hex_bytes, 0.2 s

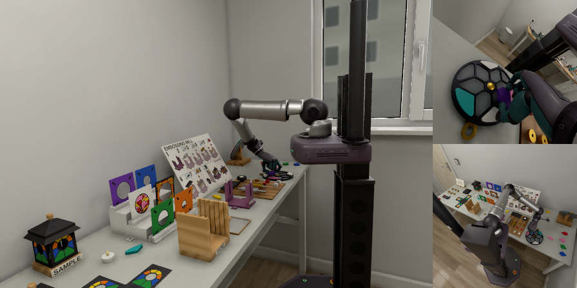R 288 459 1497, 8 100 -6, 85 -10 -52, 20, tips 17 22 107, 17 69 108, 6 45 63, -10 43 56, -22 42 51. Base. Camera 485, -1 18 98, 100 6 0

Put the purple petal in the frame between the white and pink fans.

82C8058617FD83B7E8F3E800800800800800800800800800800800800800800800800800800
